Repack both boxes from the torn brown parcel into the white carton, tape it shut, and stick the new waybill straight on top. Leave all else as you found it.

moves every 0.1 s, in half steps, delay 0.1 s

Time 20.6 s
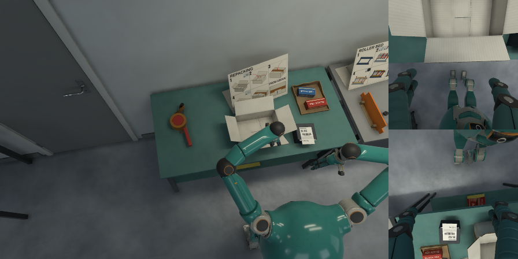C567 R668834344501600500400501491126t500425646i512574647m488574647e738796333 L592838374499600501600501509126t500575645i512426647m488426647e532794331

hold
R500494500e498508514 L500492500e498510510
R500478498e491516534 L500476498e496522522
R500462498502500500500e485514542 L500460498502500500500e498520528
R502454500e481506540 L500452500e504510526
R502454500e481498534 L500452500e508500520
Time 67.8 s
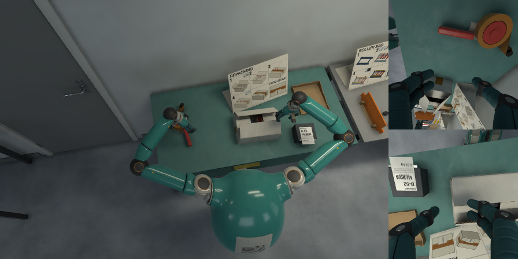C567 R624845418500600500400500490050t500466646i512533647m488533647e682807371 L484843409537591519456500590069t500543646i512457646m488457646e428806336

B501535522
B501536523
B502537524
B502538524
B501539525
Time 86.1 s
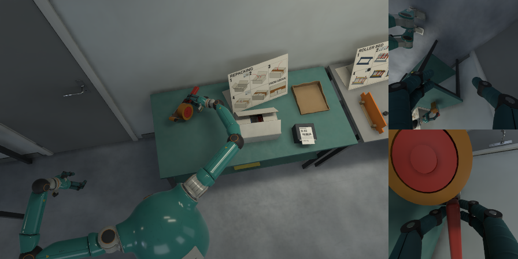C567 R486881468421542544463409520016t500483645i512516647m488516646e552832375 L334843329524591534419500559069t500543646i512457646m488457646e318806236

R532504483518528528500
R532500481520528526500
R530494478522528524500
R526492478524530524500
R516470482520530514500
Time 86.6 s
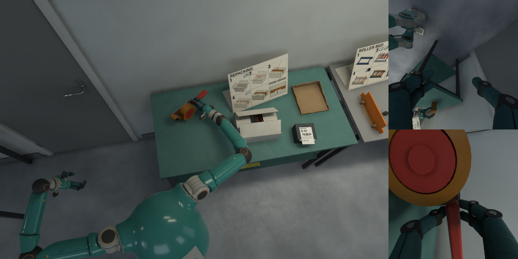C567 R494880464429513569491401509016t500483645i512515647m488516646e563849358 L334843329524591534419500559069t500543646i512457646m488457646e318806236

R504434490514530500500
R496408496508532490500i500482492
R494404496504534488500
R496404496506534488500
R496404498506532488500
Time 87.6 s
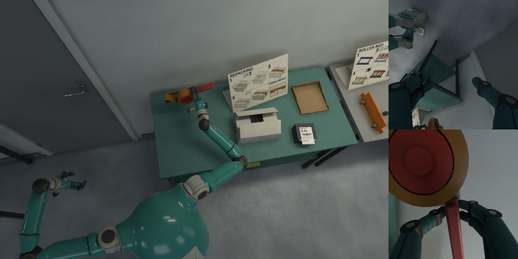C567 R496838462481501598476403497016t500483645i512515647m488516646e559863357 L334843329524591534419500559069t500543646i512457646m488457646e318806236

R500484500
hold
hold
hold
R500498500
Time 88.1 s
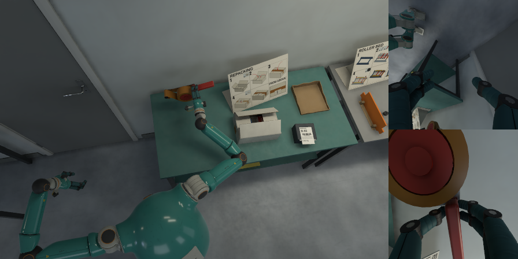C567 R496834462488501599473404497016t500483645i512515647m488516646e558860360 L334843329524591534419500559069t500543646i512457646m488457646e318806236

B499498498
B499494496
R502498500500500504500 B498491493
B497488491
B496486489
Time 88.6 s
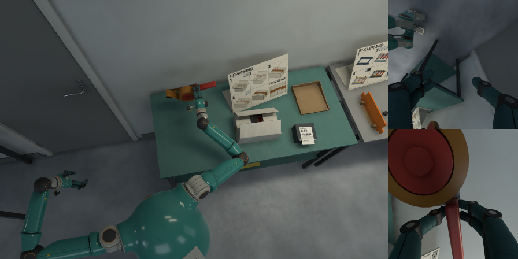C567 R500833462489501599474403498016t500483645i512515647m488516646e561860360 L337843331525591534420500560069t500543646i512457646m488457646e320806238

B496483488
B495480486
B494478483
B494476481
B493473480
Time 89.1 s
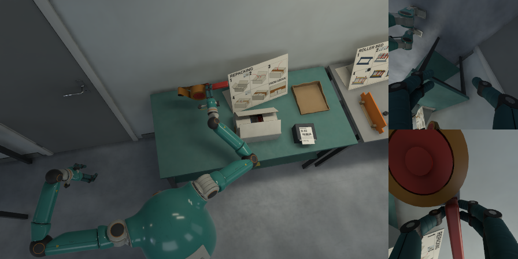C567 R520834463494501600474403499016t500483645i512515647m488516646e575860357 L350843340526591532423500564069t500543646i512457646m488457646e328806248

B492471479
B492470477
B492468476
B491466474
B490464473
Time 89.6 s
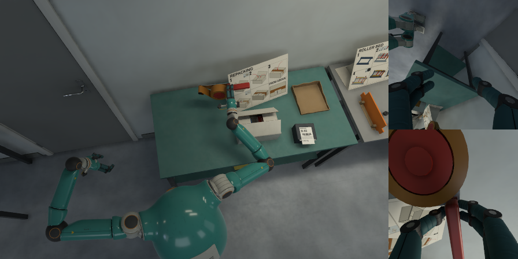C567 R552833462502501600474403501016t500483645i512515647m488516646e598860352 L372843354529591530428500570069t500543646i512457646m488457646e343806264

B490463473
B490463472
B490462471
B490462471
B490461471
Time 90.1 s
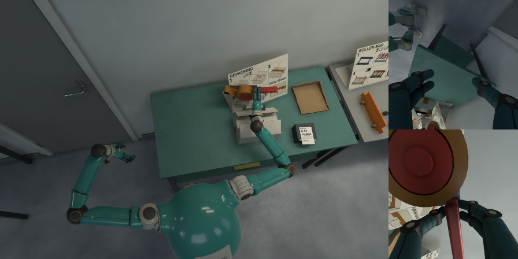C567 R592834456513501599474403504016t500483645i512515647m488516646e626860342 L402843368532591527436500577069t500543646i512457646m488457646e363806282

B489461471
B489461471
B489462471
B490462471
B490463472
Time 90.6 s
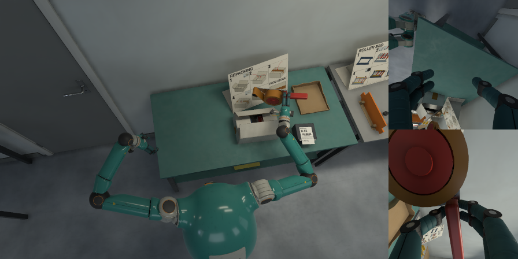C567 R634834446524501597475403507016t500483645i512515647m488516646e654860329 L435843380535591523445500584069t500543646i512457646m488457646e386806299

B491464473
B491465474
B491466475
B491468476
B492470477
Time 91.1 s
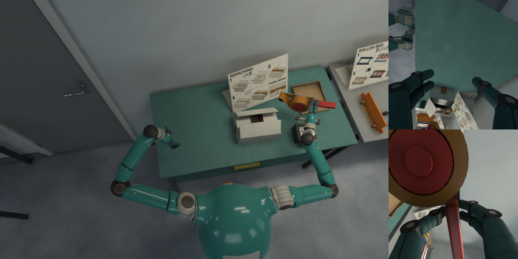C567 R671834433534501594476403509016t500483645i512515647m488516646e679860314 L466843387537591519454500589069t500543646i512457646m488457646e409806312

B493472479
B493474480
B494477482
B495479484
B495481486
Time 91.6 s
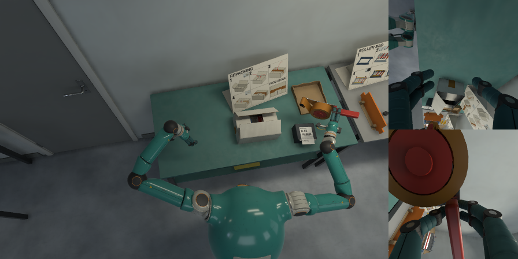C567 R698834420541501591477403511016t500483645i512515647m488516646e697860301 L490843391538591516461500592069t500543646i512457646m488457646e428806320

B496484488
B497487490
B497489492
B498492494
B499495497
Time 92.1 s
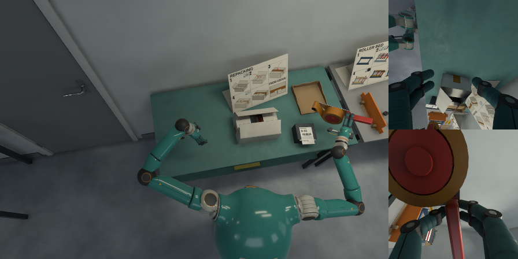C567 R712834412545501589477403512016t500483645i512515647m488516646e706860293 L504843392539591515465500594069t500543646i512457646m488457646e438806324

hold
hold
hold
hold
hold
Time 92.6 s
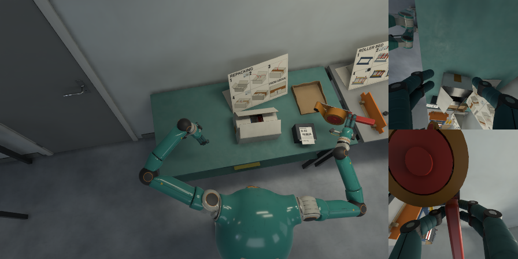C567 R714833411545501589477403512016t500483645i512515647m488516646e707860292 L505843392539591515466500594069t500543646i512457646m488457646e440806324

R488506508500494500500 L528502510498498502500
R474514518500486498500 L558506525498494504500
R462522527500480496500 L581510535496492504500
R454526531500476494500 L591510539496492506500
R449526533500472494500 L597510542496492506500
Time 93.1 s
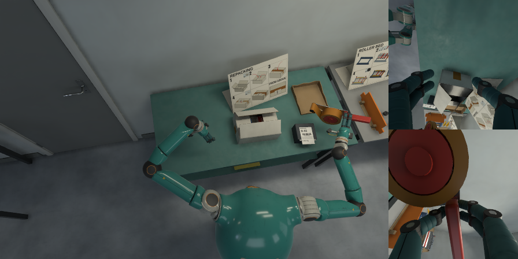C567 R709837414537500593474404511016t500483645i512515647m488516646e707861293 L516844397537592514463501593069t500543646i512457646m488457646e445808335

R447528535500472494500 L599510542496490506500e573502587
R447528535500472494500 L597512542496490506500e581494579
R447528535500472494500 L597510542496490506500
R449526535500472494500 L597510542496492504500
R449528535500472494500 L597512542496492504500
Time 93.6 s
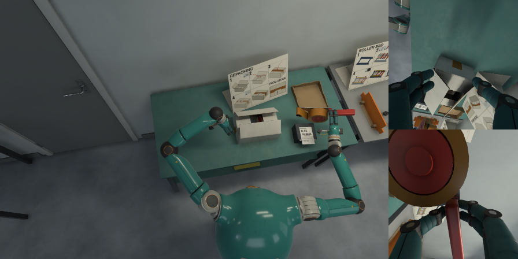C567 R694845424512499599466406503016t500483645i512515647m488516646e707861296 L543847408530595513455503589069t500544646i512457646m488457646e466808359

R451526533500474494500 L597510542498490506500
R456524529500476496500 L593510539498490506500
R466516521500482498500 L576508529498494504500
R478510514498488498500 L554506521498496502500
R488504506 L526502510
